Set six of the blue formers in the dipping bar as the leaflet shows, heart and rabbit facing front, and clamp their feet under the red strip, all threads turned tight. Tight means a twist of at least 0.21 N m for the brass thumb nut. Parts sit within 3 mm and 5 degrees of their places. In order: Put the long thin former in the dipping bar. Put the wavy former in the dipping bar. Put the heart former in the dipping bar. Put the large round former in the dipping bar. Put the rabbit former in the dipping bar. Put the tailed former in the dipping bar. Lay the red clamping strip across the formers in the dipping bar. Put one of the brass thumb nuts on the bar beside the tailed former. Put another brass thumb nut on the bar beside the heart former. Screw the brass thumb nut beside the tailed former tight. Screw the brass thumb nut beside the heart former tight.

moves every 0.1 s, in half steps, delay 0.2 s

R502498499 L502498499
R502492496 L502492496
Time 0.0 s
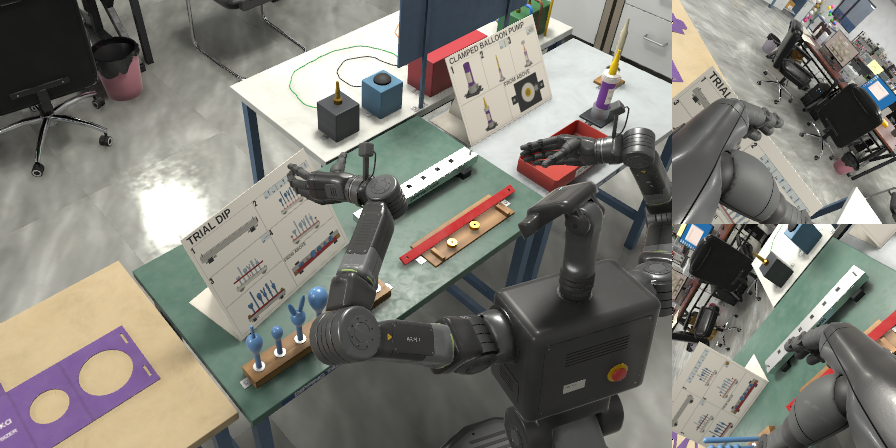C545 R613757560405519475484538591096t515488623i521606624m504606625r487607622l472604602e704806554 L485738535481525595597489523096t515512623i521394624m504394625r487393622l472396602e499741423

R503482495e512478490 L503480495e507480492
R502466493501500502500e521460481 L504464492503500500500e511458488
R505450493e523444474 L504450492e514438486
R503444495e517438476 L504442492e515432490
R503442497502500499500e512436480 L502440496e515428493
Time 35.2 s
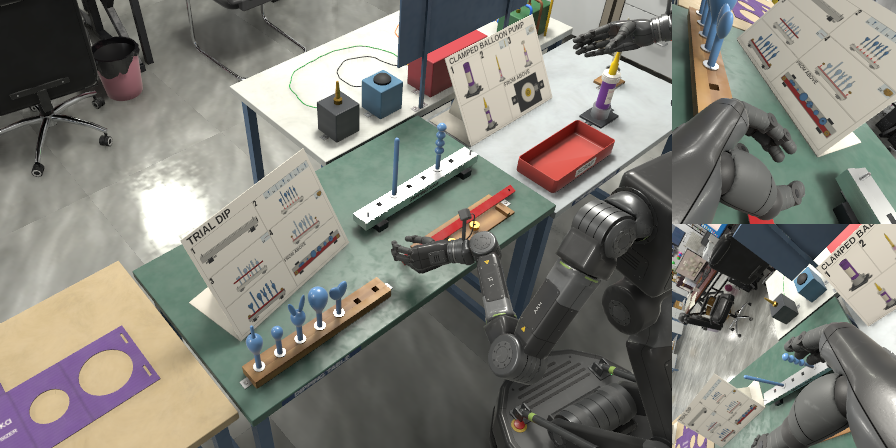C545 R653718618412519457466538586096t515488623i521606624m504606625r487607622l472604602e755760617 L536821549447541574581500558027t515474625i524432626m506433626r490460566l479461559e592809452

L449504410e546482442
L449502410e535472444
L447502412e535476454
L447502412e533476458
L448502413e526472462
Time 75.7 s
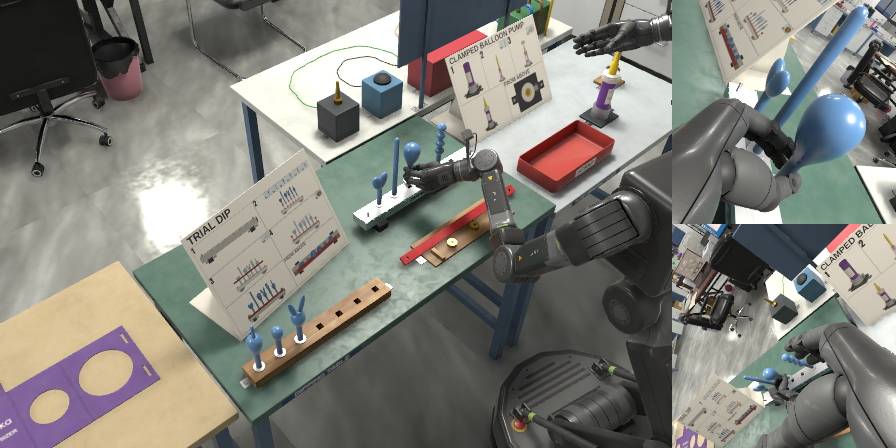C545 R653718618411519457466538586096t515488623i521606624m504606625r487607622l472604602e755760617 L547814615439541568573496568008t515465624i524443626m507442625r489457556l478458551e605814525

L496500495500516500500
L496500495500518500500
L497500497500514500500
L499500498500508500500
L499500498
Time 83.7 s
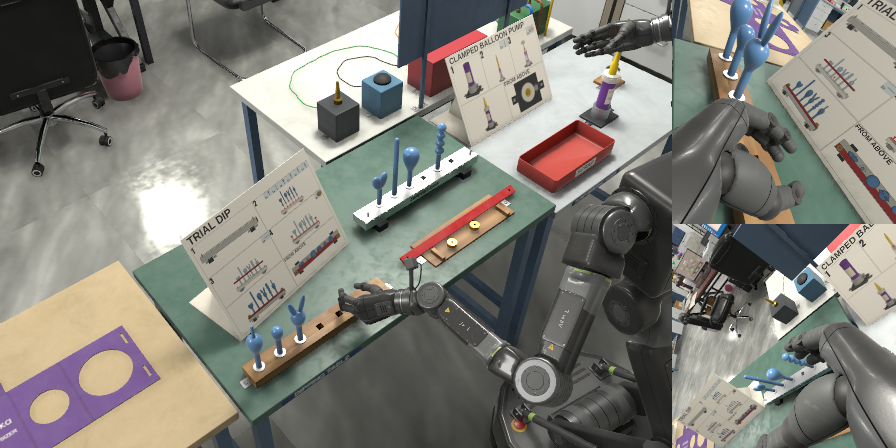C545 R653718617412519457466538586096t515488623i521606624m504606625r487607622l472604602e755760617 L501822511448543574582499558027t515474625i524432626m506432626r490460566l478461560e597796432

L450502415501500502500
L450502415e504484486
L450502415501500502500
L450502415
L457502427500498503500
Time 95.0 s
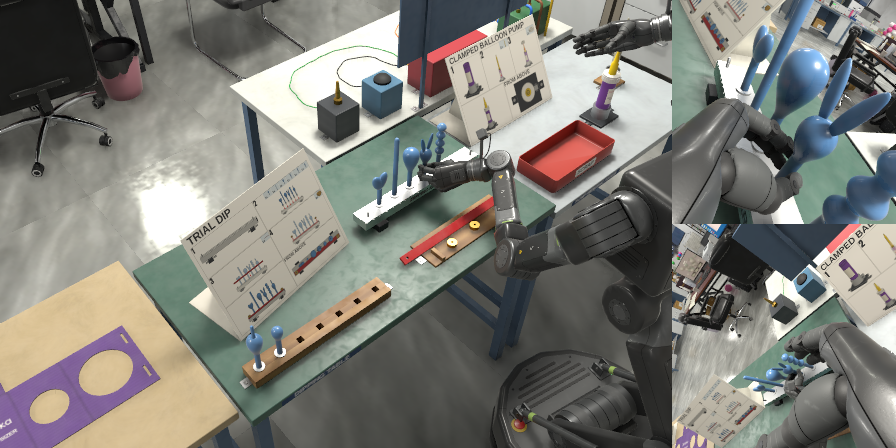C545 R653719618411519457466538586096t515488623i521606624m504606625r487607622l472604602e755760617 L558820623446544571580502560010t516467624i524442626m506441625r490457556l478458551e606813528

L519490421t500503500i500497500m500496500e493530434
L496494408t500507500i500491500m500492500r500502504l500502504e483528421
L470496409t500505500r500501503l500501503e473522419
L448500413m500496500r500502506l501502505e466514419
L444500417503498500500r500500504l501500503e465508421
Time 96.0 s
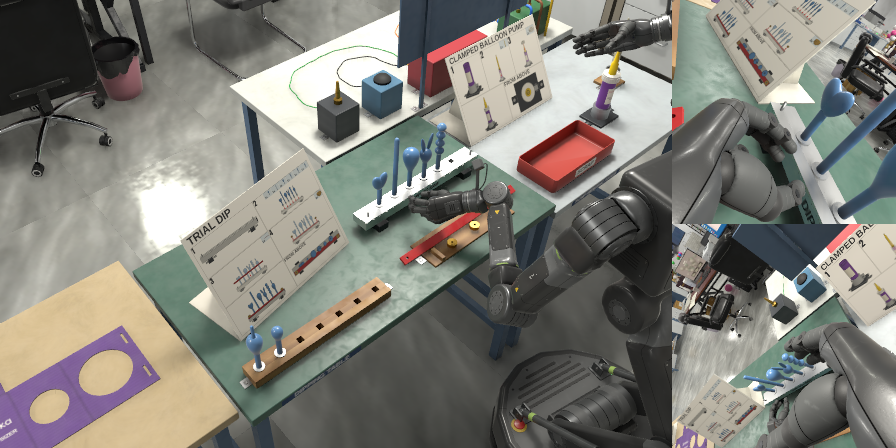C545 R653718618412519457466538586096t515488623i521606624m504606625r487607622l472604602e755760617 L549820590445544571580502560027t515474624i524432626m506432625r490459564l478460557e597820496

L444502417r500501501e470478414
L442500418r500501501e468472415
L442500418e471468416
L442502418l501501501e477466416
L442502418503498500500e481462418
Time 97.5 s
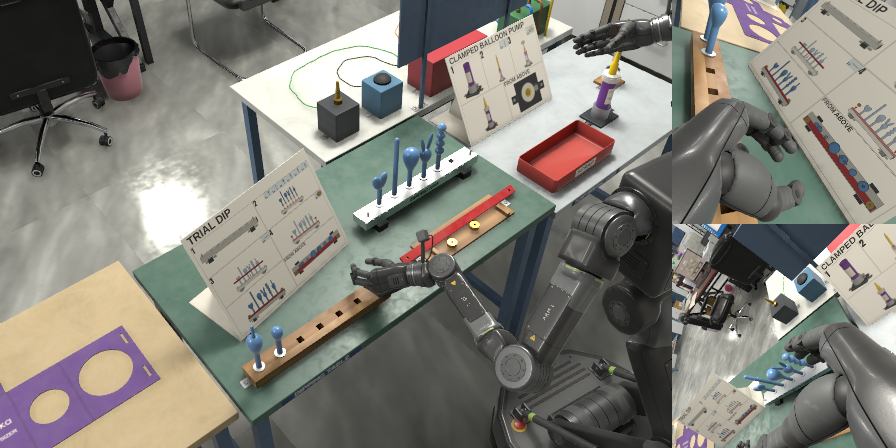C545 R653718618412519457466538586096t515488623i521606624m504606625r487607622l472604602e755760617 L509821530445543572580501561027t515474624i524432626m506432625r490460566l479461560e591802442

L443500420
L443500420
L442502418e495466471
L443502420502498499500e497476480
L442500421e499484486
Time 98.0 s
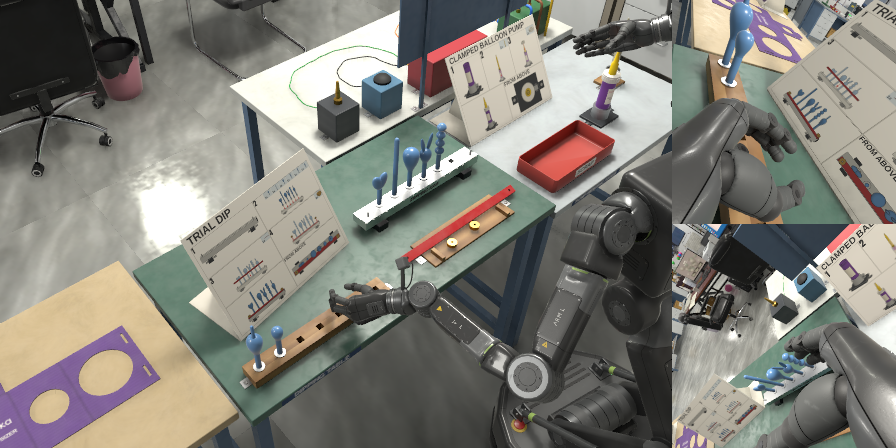C545 R653718617412519457466538586096t515488623i521606624m504606625r487607622l472604602e755760617 L495822510444542572579501561027t515474624i524432626m506432625r490460566l479461560e594797434

L445502421e497484490
L443502420e488474489
L445500421e481470489
L443500420e477470493
L445500421e473470496
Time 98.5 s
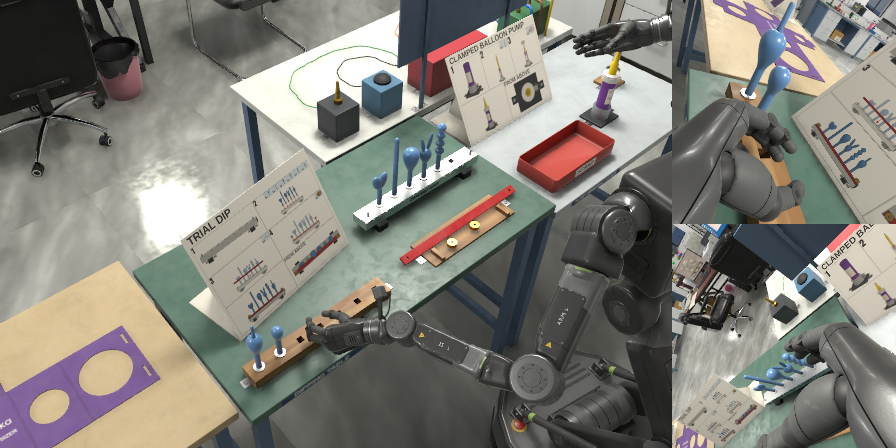C545 R653718617412519457466538586096t515488623i521606624m504606625r487607622l472604602e755760617 L482823491444542572579500561027t515474624i524432626m506432625r490460566l479461560e593791430

L445500421e470470501
L445500421501498502500e467472506
L445500421
L446502423
L453500435
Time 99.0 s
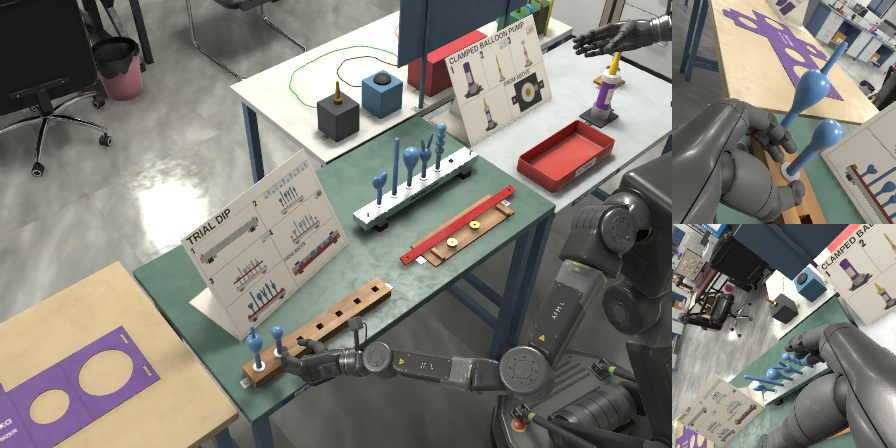C545 R653718617412519457466538586096t515488623i521606624m504606625r487607622l472604602e755760617 L468824471444541572579500561027t515474624i524432626m506432625r490460566l479461560e586784430

L463498448
L479498471
hold
hold
L503496503500500500500
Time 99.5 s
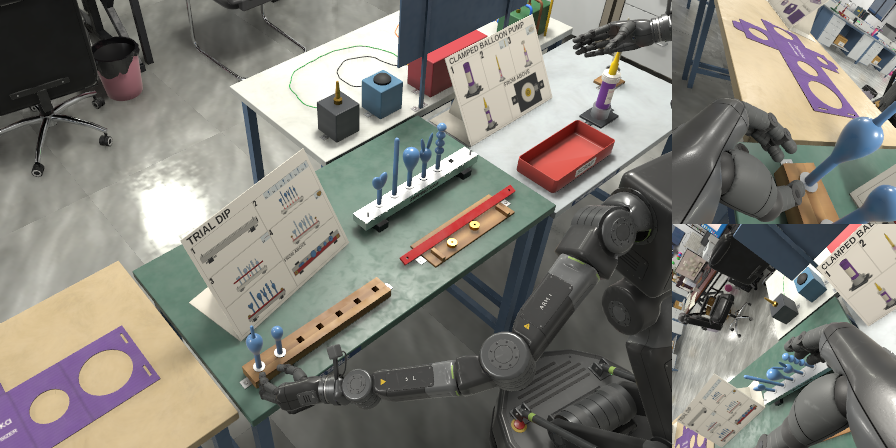C545 R653718617412519457467538586096t515488623i521606624m504606625r487607622l472604602e755760617 L458824456444541572579500562027t515474624i524432626m506432625r490460566l479461560e577779434

hold
hold
L490500516
L479502532
L473502542
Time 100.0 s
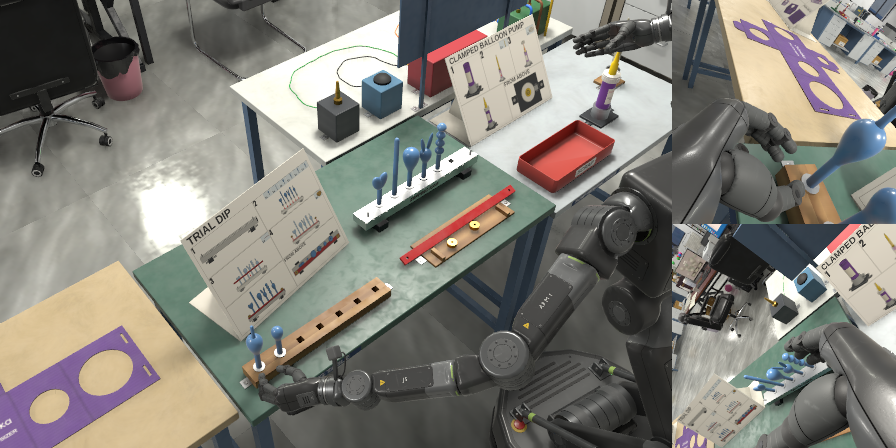C545 R653718617412519457467538586096t515488623i521606624m504606625r487607622l472604602e755760617 L458824456444541572579500562027t515474624i524432626m506432625r490460566l479461560e577779434

L476502540
L478500533
L483498527
L485500523
L486498521
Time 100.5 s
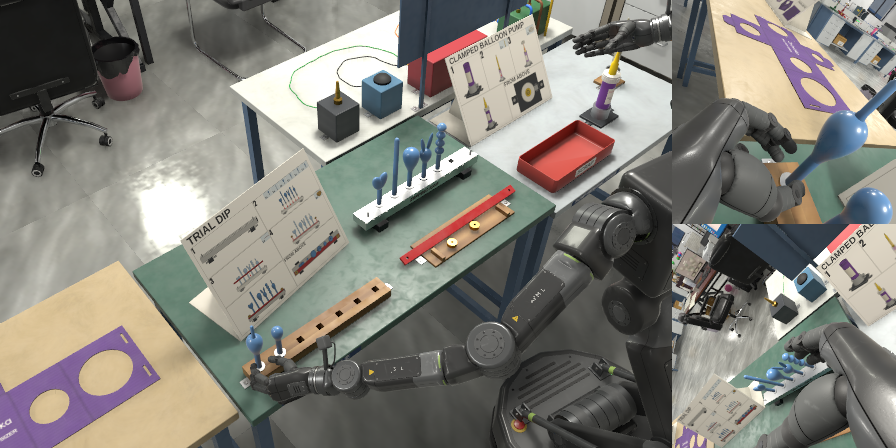C545 R653718618412519457467538586096t515488623i521606624m504606625r487607622l472604602e755760617 L452825463444541572579500562027t515474624i524432626m506432625r490460566l479461560e572780441

L491498515
hold
L501498502
Lt500499500i500505499m500503500
Lt500496500i500507499m500505500
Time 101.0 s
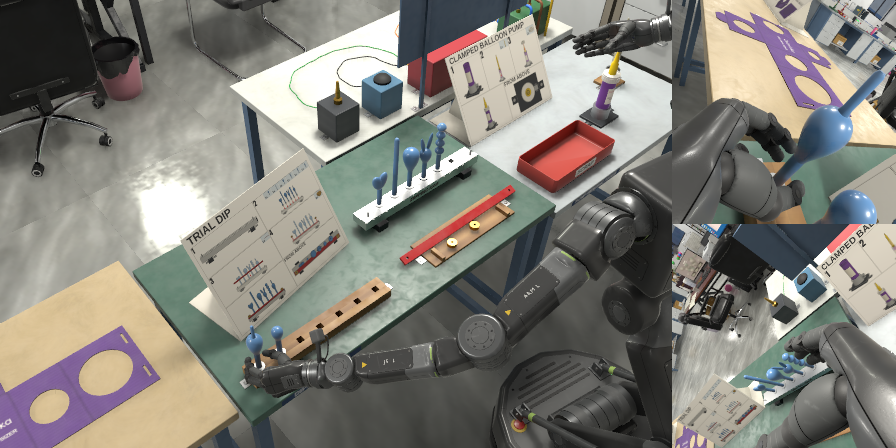C545 R653718618412519457466538586096t515488623i521606624m504606625r487607622l472604602e755760617 L449825467444541572579500562027t515474624i524432626m506432625r490460566l479461560e569781446

Lm500505500
Li499504500m500505500
Lt499497500i499504500m500505500
Lt499497500i500504500m500505500
Lt500497500i500504500m500505500
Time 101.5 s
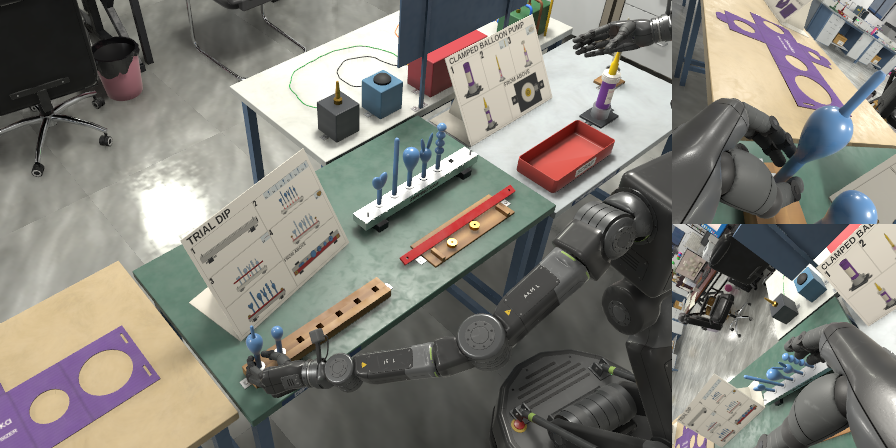C545 R653718617412519457466538586096t515488623i521606624m504606625r487607622l472604602e755760617 L449825467444541572579500562016t516470624i524440625m506439625r490460566l479461560e569781446

Lt500496500i500504500m500503500
Lt500497500i500501500m500502499
Lt501491497i499503498m500504497r500500498l500499498
Lt502485495i498506497m500507496r500500497l501500497
Lt502484494i498507497m500508496r500500497l501500497
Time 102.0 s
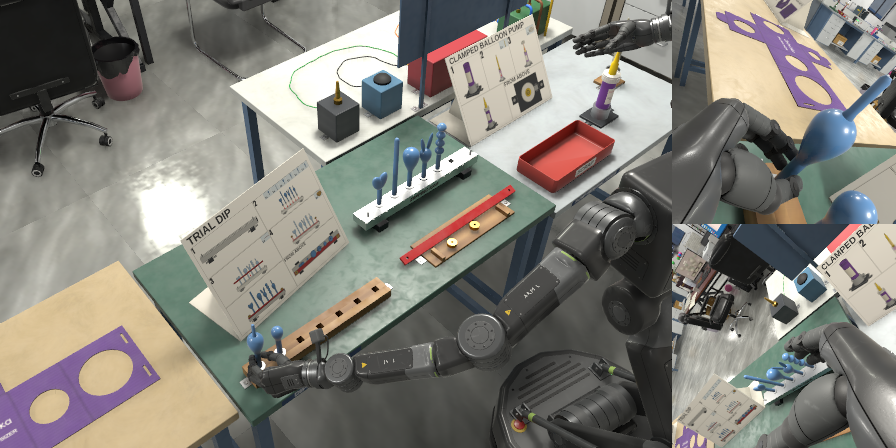C545 R653718617412519457466538586096t515488623i521606624m504606625r487607622l472604602e755760617 L449825467444541572579500562011t515468625i524443626m506442626r490460566l479461560e569780446

L501494502i499508497m499509496r500500497l501500497
L503484503t501485495r500500497
L501472502r500500497l500500498
L503460500r500500497l500500498
L505456496
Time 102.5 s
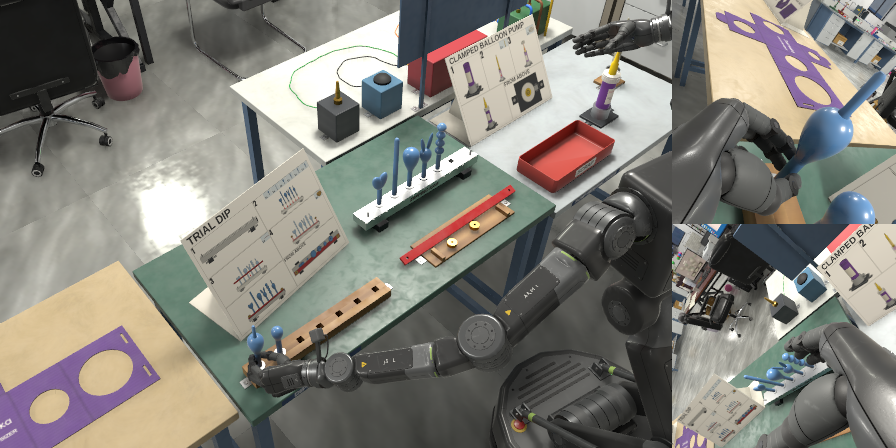C545 R653718617412519457466538586096t515488623i521606624m504606625r487607622l472604602e755760617 L449824467444541572579500562008t515466624i524443625m506443625r490460561l479461555e569780445

L517452483r500499497l500499498
L535456470
L565470469
L589484483m500508497r500499499l500499499
L602494518e590528436
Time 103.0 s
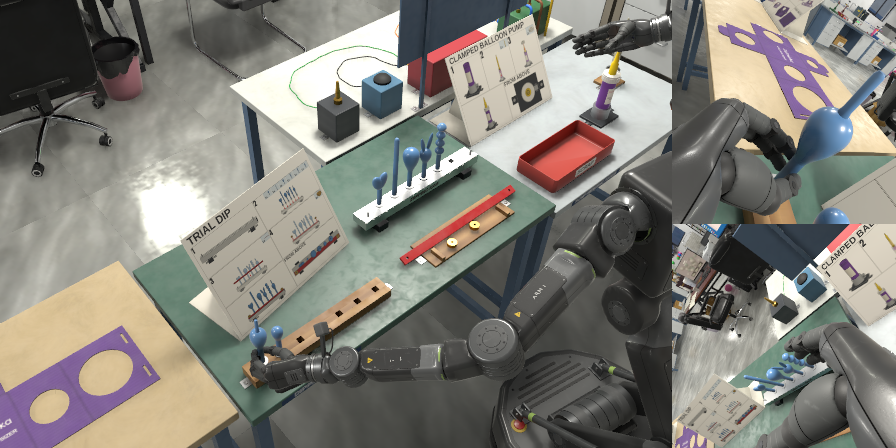C545 R653718618412519457466538586096t515488623i521606624m504606625r487607622l472604602e755760617 L453815463444541572579500562008t515466624i524443625m506443625r490459557l479460552e572773436

L602494554
L599496579r499499499l500499499
L596496587
L591498591
L588498594e546548507
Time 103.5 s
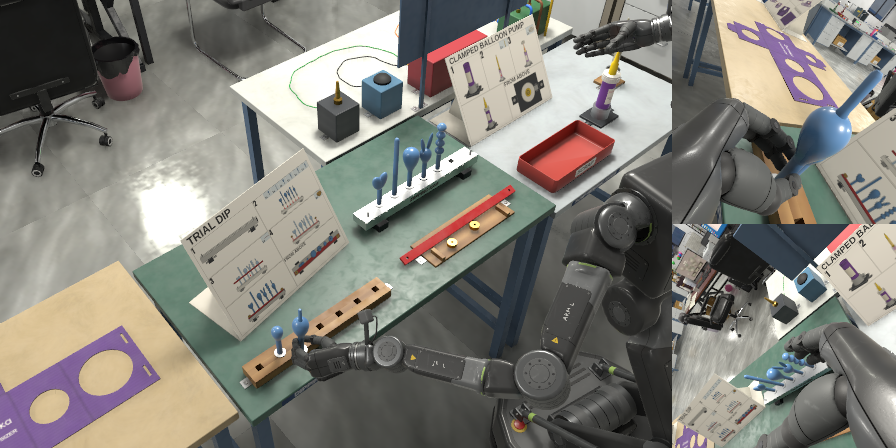C545 R653718617412519457466538586096t515488623i521606624m504606625r487607622l472604602e755760617 L477813472443541571578500562008t515466624i524443625m506443625r490458556l478458551e591778423

L583498597e534544514
L580496603e523544520
L577496605e514548527
L574496605499500498500e508546532
L574496605e503546539
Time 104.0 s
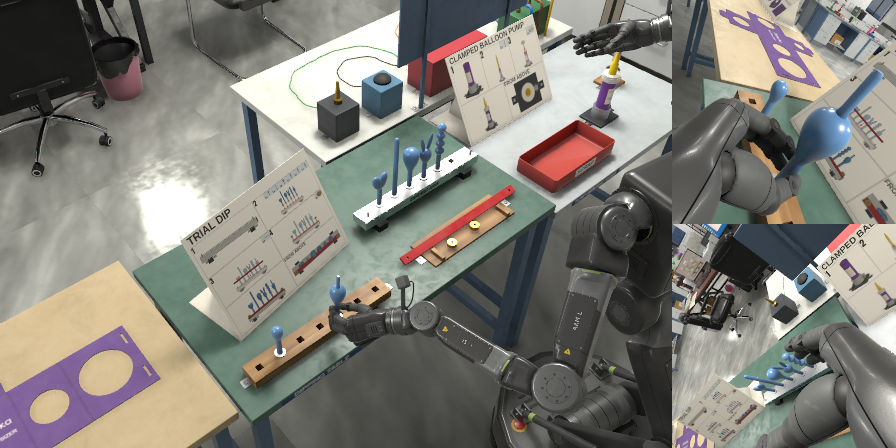C545 R653718617412519457466537586096t515488623i521606624m504606625r487607622l472604602e755760617 L497813494443541571578500562008t515466624i524443625m506443625r490458556l478458551e602790425

L573496603e498546545
L574496605e494548551
L574494605e492550557
L574494605499502498500e493550567
L573496603e494552576
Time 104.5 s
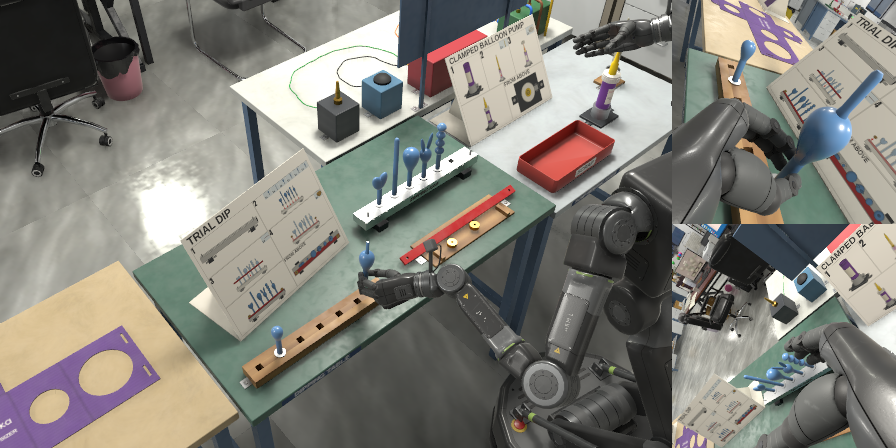C545 R653718617412519457466538586096t515488623i521606624m504606625r487607622l472604602e755760617 L514813519443542571578500563008t515466624i524443625m506443625r490458556l478458551e603802434

L573496603e498552584
L573496603499500498500e501550591
L573494603e506548597
L573496603e512544601
L574498602e518540606
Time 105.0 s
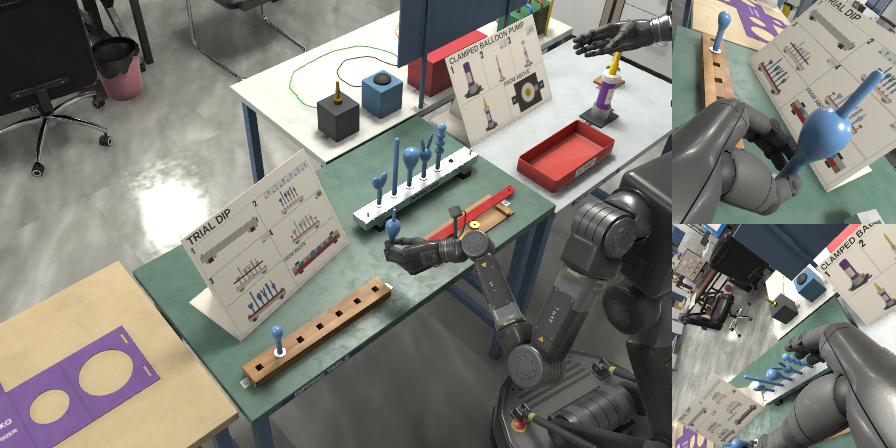C545 R653718618412519457466538586096t515488623i521606624m504606625r487607622l472604602e755760617 L531812544443543571578500563008t515466624i524443625m506443625r490458556l478458551e602814453

L573496601e523532605
L574494602499500498500e528524608
L571496602e532518607
L573496603t503485495m499509496r500499500e523508605
L573498601500502497500e502498598
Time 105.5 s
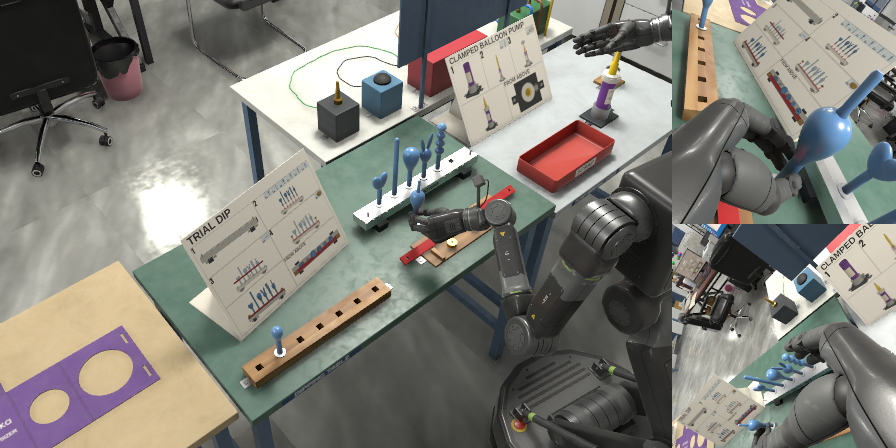C545 R653718618412519457466538586096t515488623i521606624m504606625r487607622l472604602e755760617 L548811569443544570578500563008t515466624i524443625m506443625r490458556l478458551e606823479

L573494601e495488596
L572494599e512486601
L573496601499500498500e533484602
L572496599e543482599
L573494601e542474597
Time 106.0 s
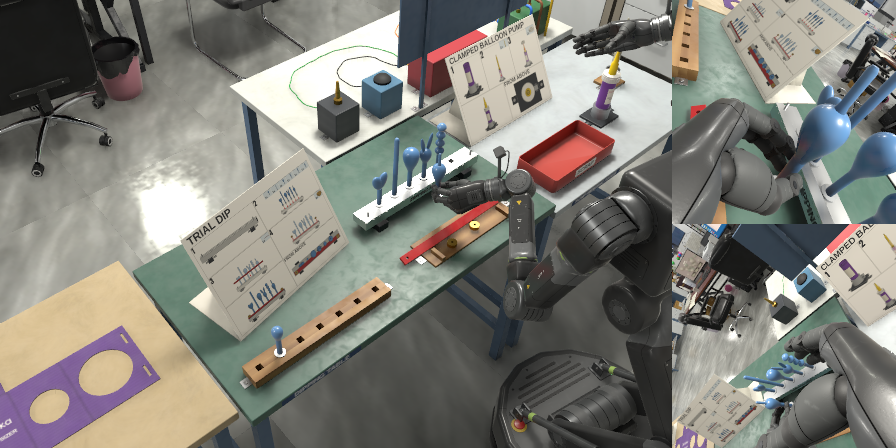C545 R653718618411519457467538586096t515488623i521606624m504606625r487607622l472604602e755760617 L566810594444544570578499563008t516467624i524443625m506444625r490457556l478458551e609823503

L573494601e521462596
L566496601e496448598
L553498598t500484495m500507497e484438598
L532502587e482438586
L513502577e482440573
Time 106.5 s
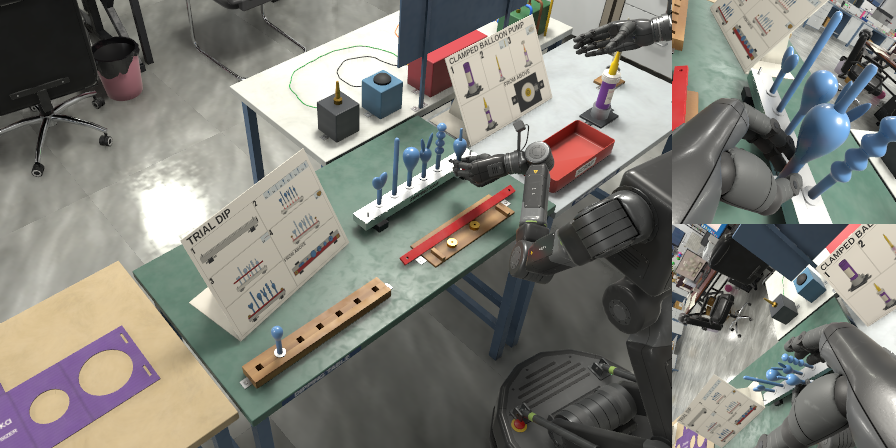C545 R653718618411519457467538586096t515488623i521606624m504606625r487607622l472604602e755760617 L582810619444545570577499563008t516467624i524443625m506444625r490457556l478458551e615815527

L496504565e480442562
L486504560e483442555
L480506552e488446548
L479504545e494454541
L486502524e497472525
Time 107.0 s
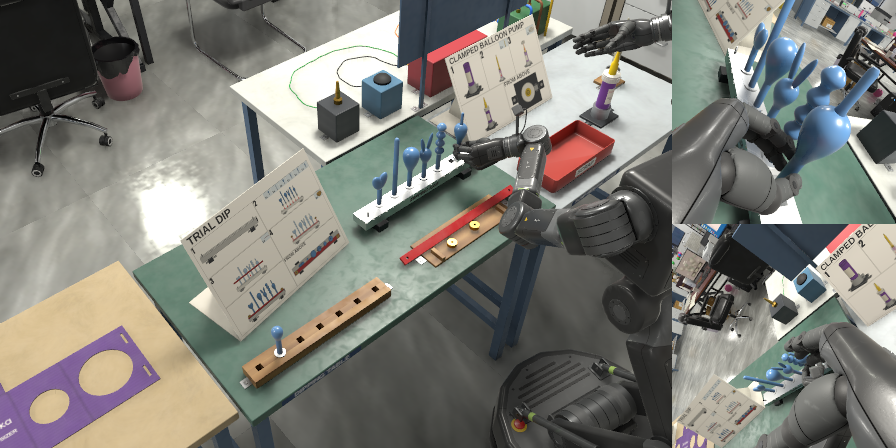C545 R653718618411519457466538586096t515488623i521606624m504606625r487607622l472604602e755760617 L583812637443545569577499563008t515467624i524443625m506444625r490457556l478458551e610801545

L493498508
L499496498499500498500
L499496496499500498500
L500496497
hold
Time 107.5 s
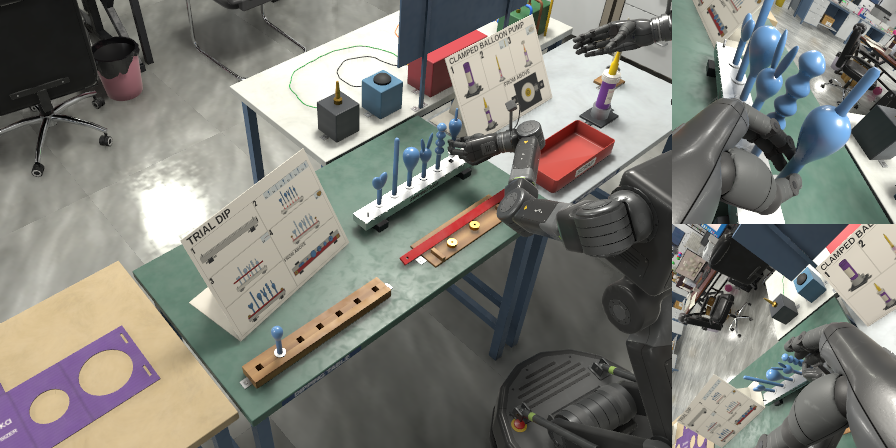C545 R653718618411519457466538586096t515488623i521606624m504606625r487607622l472604602e755760617 L581812642444545569577499563008t515467624i524443625m506444625r490457556l478458551e609794550

L497500497
L499504496498500501500
L498508494498500504500
L499508493e493498501
L498510494e491496502
L497510497e493494503
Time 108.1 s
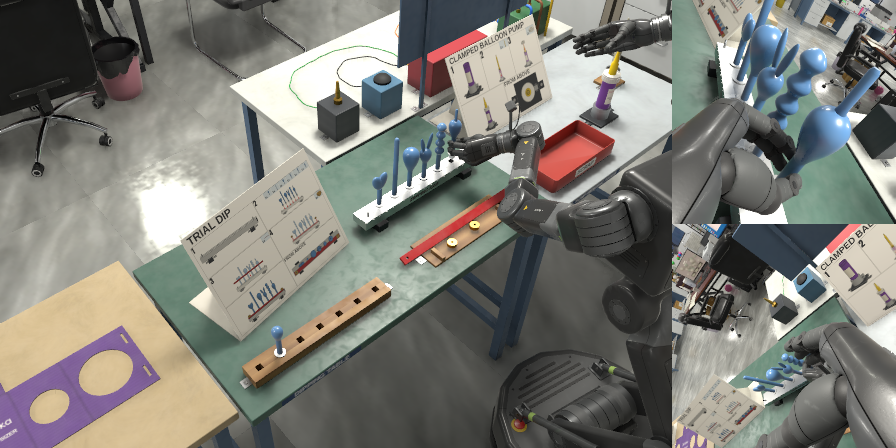C545 R653719618411519457466538586096t515488623i521606624m504606625r487607622l472604602e755760617 L581813642444546569577500563008t515467624i524443625m506444625r490457556l478458551e610795550

L500510497e498496504
L500510497e497494503
L500508497e497494503
L497510497e498494504
L500510497e498494504
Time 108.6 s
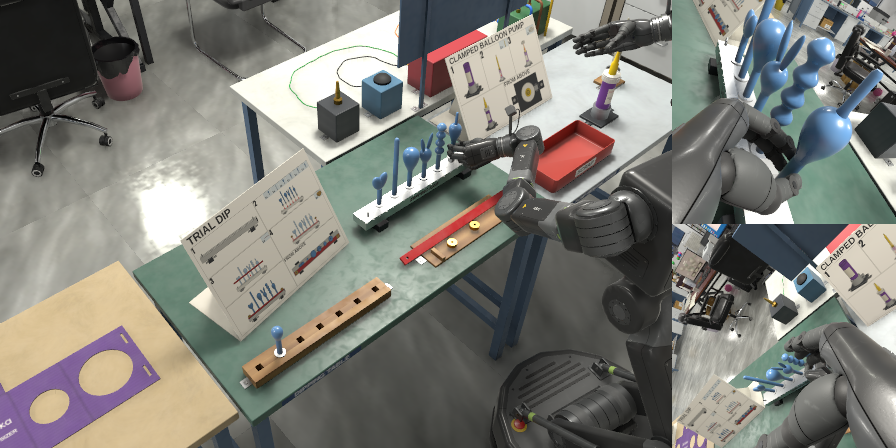C545 R653719618412519457466538586096t515488623i521606624m504606625r487607622l472604602e755760617 L581816641443545569577501563008t515467624i524443625m506443626r490457556l478458551e608794550

L500508497e498494504
L500508497e497494505
L497508497e498496504
L497506497e500496503
Le500498503
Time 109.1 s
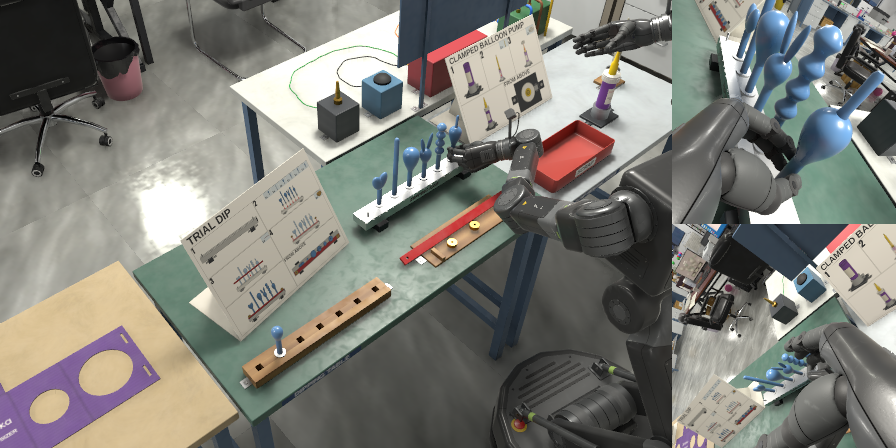C545 R653719618412519457466538586096t515488623i521606624m504606625r487607622l472604602e755760617 L581819641443545569577501563008t515467624i524443625m506443626r490457556l478458551e607792551

Li498507498m499508495
hold
hold
hold
Ri501500500r500494501l500499500
Ri502500500m501500500r500467498l502482507
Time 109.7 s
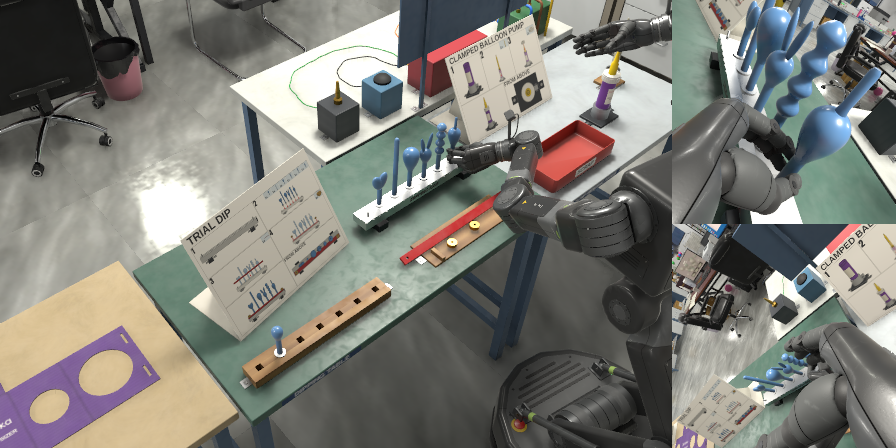C545 R653719618411519457466538586096t515488623i521606624m504606625r487607622l472604602e755760617 L581820641443545569578501563008t515466624i523443625m506443625r490457556l478458551e607792551

Rm502500500r502439474l505451500
Ri502500500m502500500r502446453l507438474
Rr504472453l505458454
Rr502494474l503485462
Rr500499492l500501483
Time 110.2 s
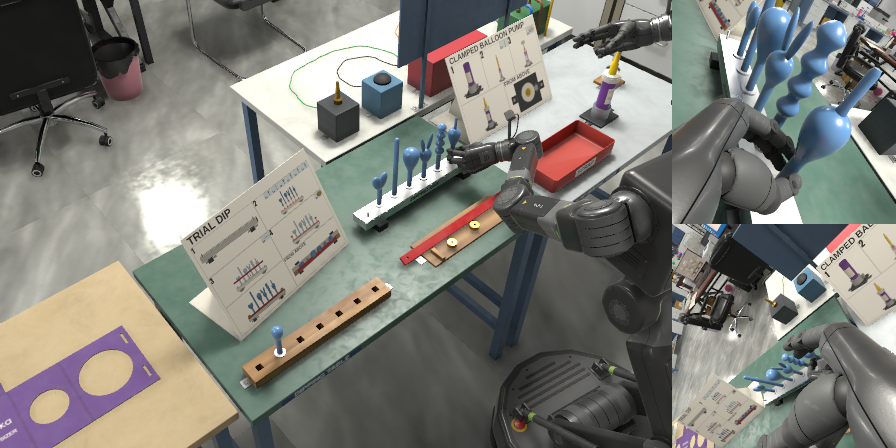C545 R653719618411519457466538586096t515488623i524605624m506606625r490542586l477543590e755760617 L581820641443545569578501563008t515466624i523443625m506443625r490457556l478458551e607792551

Rr500500494l501501494
Rl501501496
R495496494497500503500r500500498l500500498
R490496490491498505500r500500499l500500499e500500500
R483494485483498508500e500498500
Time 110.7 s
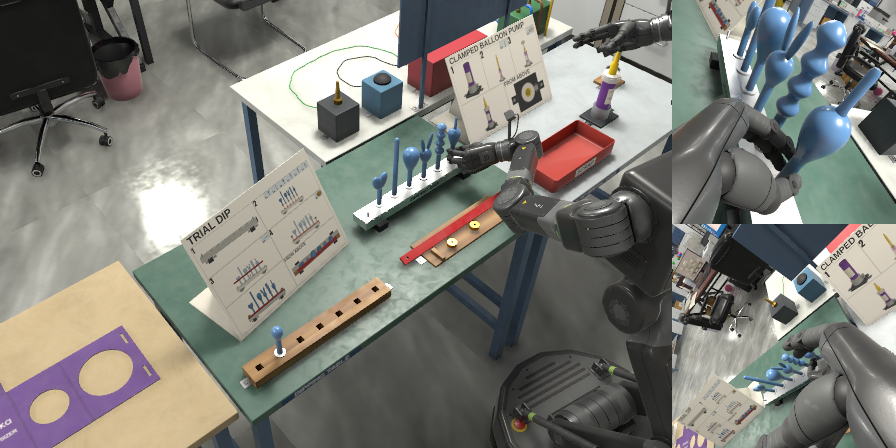C545 R653718618411519457466538586096t515488623i524605624m506606625r490540566l479539560e755760617 L581820641443545569578501563008t515466624i523443625m506443625r490457556l478458551e607792551

R477494480473498511500e500498500
R470492475464496516500e500498500
R466492471455494518500e500498500
R462490469447494520500e500498500
R461488467437494520500e503496500
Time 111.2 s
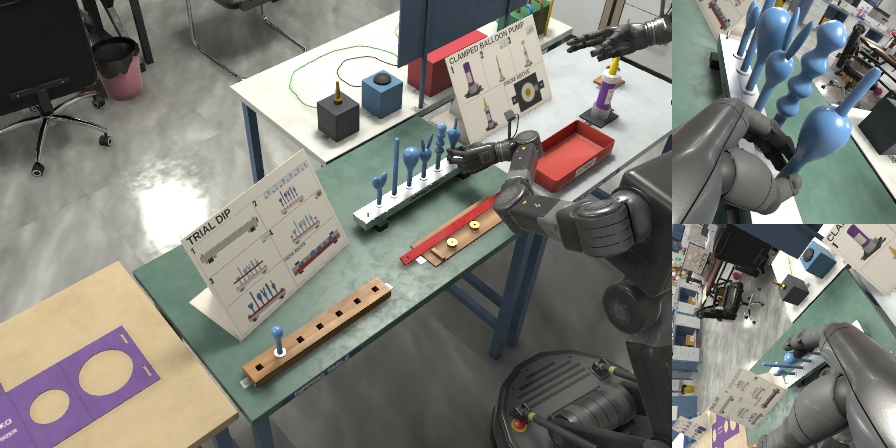C545 R648717614412502453461551576096t515488623i524605624m506606625r490540566l479539560e755760617 L581820641443545569578501563008t515466624i523443625m506443625r490457556l478458551e607792551

R461490467427492520500e500496500 Lt500484495m500508497
R461492470417490521500e500498500
R462494474408490520500e496498501
R464496480398490517500e498498501
R466500486392490515500e498496501
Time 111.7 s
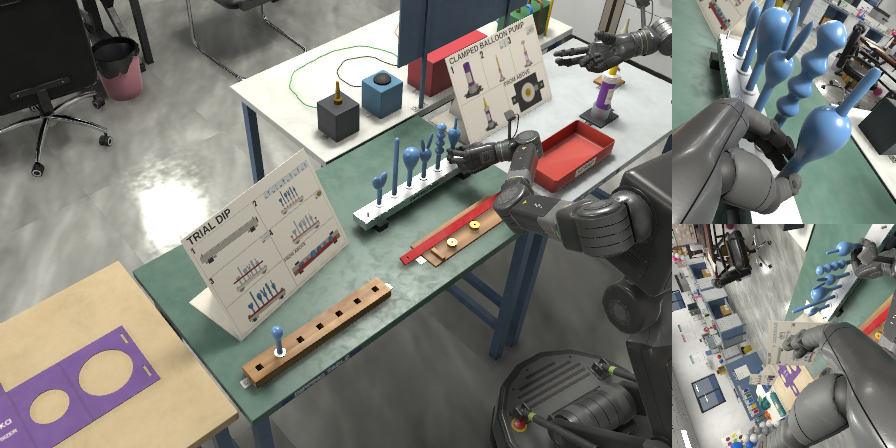C545 R639713608417461459446577534096t515488623i524605624m506606625r490540566l479539560e754759617 L581820641443545569578501563008t515466624i523443625m506443625r490457556l478458551e607792551

R468506495385490513500e500496500
R471514505381488511500e500496500
R473522514378488511500e498498501
R476532524375488510500
R480538529375490510500
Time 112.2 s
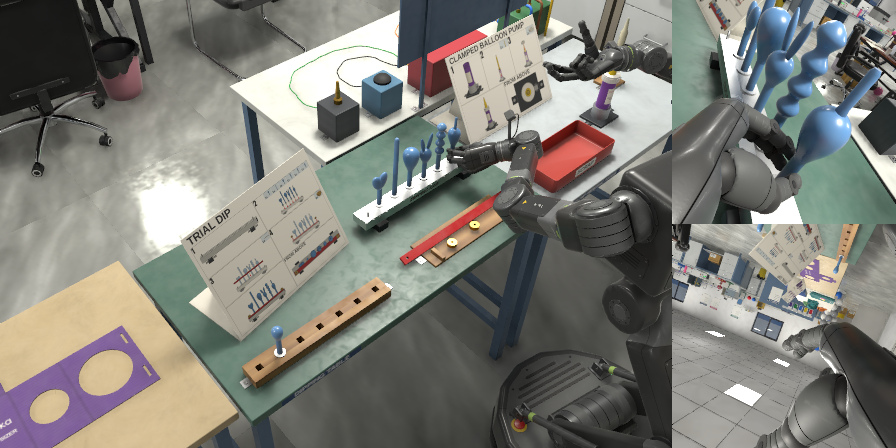C545 R632714608425434506439566456096t515488623i524605624m506606625r490540566l479539560e754758618 L581820641443545569578501563008t515466624i523443625m506443625r490457556l478458551e607792551

R483546534376492512500e500496500
R489552537380494514500e500496500
R494560541382494515500e502502499
R498566542387496519500e500498500
R504566543395500520500e503496500
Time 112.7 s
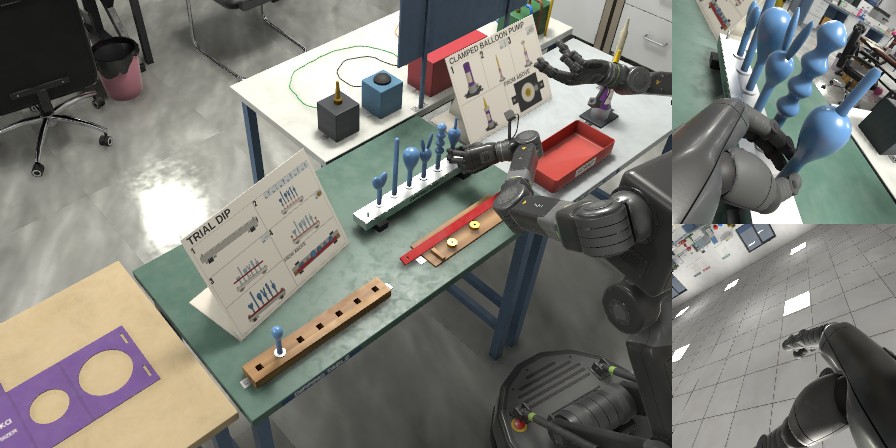C545 R628726619427463558442489420096t515488623i524605624m506606625r490540566l479539560e754757618 L581820641443545569578501563008t515466624i523443625m506443625r490457556l478458551e607792551

R508568539403504519500e503496500
R513566538411506520500e503496500
R516564536421510520500e500496500
R519560533429510521500e500496500
R520552528441512519500e500498500
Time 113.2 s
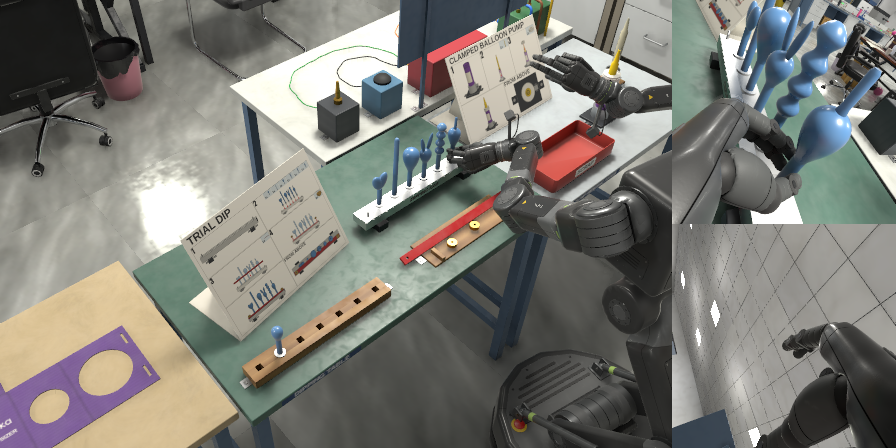C545 R630744630430508571449425458096t515488623i524605624m506606625r490540566l479539560e754757618 L581820641443545569578501563008t515466624i523443625m506443625r490457556l478458551e607792551

R519546523450512517500e498496501
R518536519461510516500e500498500
R514528514470508511500e500498500
R510520510481506508500e500498500
R505510503488504504500
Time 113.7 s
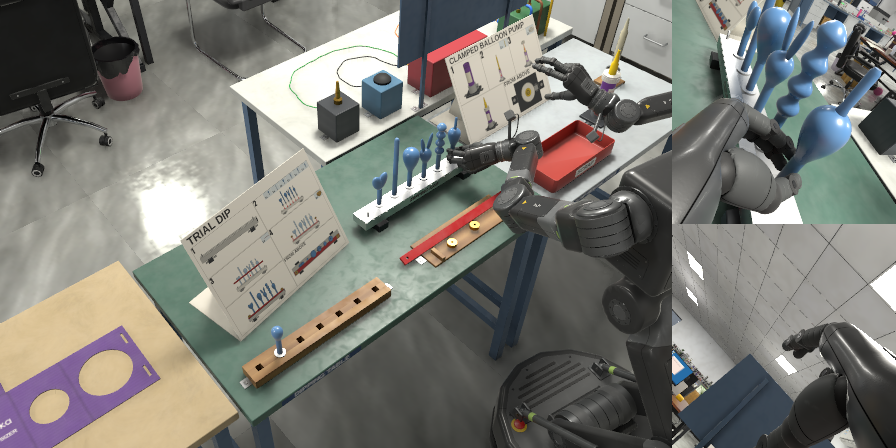C545 R634757637433529568459409499096t515488623i524605624m506606625r490540566l479539560e754756618 L581820641443545569578501563008t515466624i523443625m506443625r490457556l478458551e607792551

hold
hold
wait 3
R498496494
R498494494
hold
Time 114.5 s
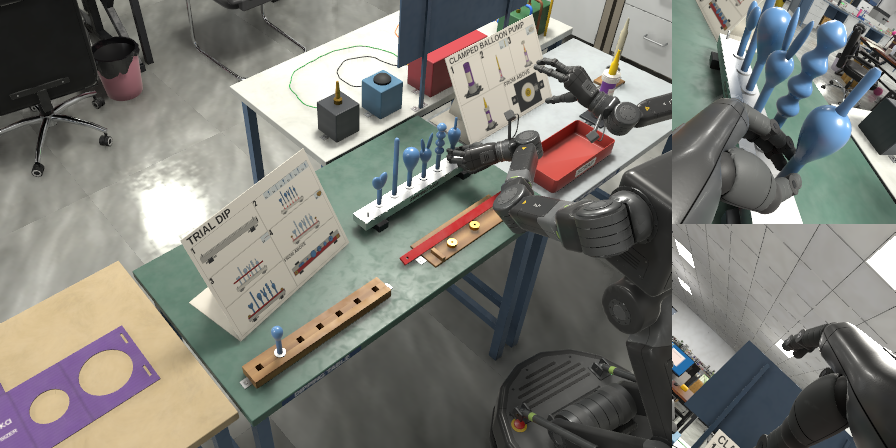C545 R636759638433533567462408507096t515488623i524605624m506606625r490540566l479539560e754756618 L581820641443545569578501563008t515466624i523443625m506443625r490457556l478458551e607792551

hold
hold
R496508495496500498500t500503501i500494501m500497500 L500500497t499488496i499505498m499506497
R495518491492502496500t500508501i500489501m500492500 L502500493t500496499i500502499m500502499e496496501
R493530485488502494500t500512501i500486500m500488500 L510498484t500501500i500499500m500499500e486496498
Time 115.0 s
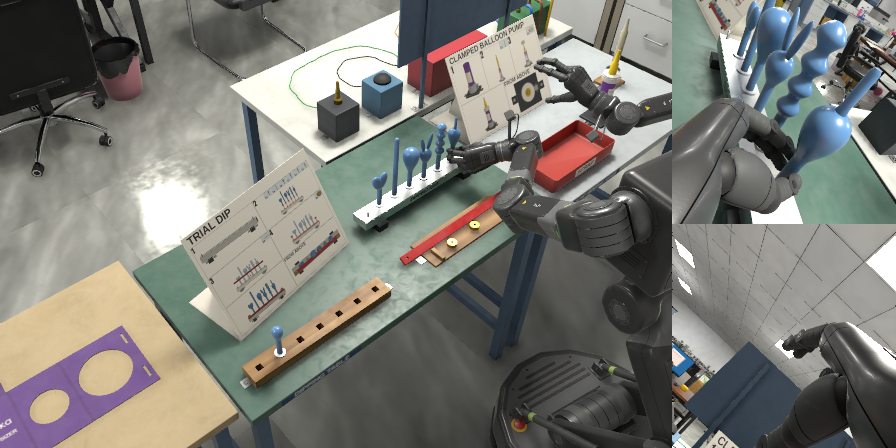C545 R636759638434533567462408507096t515488623i524605624m506606625r490540566l479539560e754756618 L581820641443545569578501563008t515466624i523443625m506443625r490457556l478458551e607792551

R491538482487504493500t500511500i500488500m500488500 L516496472e477500490
R489544480485504491500t500511500i500488500m500488500 L526494449497502500500t499501500i500499500m500499500e471526470
R489546480484504493500t500512500i500487500m500488500 L524490427494508502500t500503500i500497500m500495500r500501501l500501501e465548443
R489546480483504491500t500514500i500488500m500488500 L506494418487516506500t500509500i500491500m500490500r500502504e454560424
R488546479483502491500t500512500i500490500m500488500 L482496420480524511500t500510500i500488500m500488500r500501504l501502505e447554412
